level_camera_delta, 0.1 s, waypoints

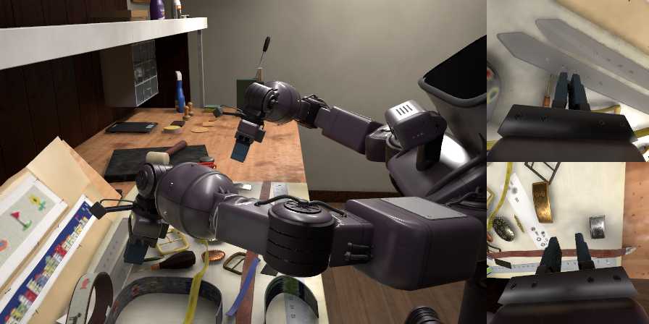R -16 383 1181, -34 93 -13, 10 17 98, 26. L -233 481 805, -34 94 -8, -28 -2 96, 7. Camera 532, 0 32 95, 100 1 0

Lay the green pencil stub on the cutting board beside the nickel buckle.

R500498495495500501500 L500484501499499501493
